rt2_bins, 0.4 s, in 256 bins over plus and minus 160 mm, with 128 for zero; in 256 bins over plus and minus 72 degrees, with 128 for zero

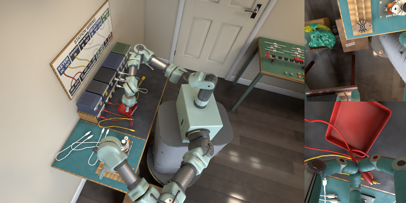R 425 -176 105, 13 -5 -99, -79 60 -13, 2, tips 0 -4 132, 11 7 132, -8 5 131. L 458 282 310, 0 0 -100, 0 -100 0, 142, tips 0 82 147, 71 -41 147, -71 -41 147. Base. Camera 352 508 1190, -8 -55 -83, -100 6 5

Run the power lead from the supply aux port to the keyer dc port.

0 146 140 133 138 124 69 255 128 128 128 128 128 128 128 128 128 128 128 128 128 128 128 0 128 128 128 128 128 128 128 128 128 128 128 128
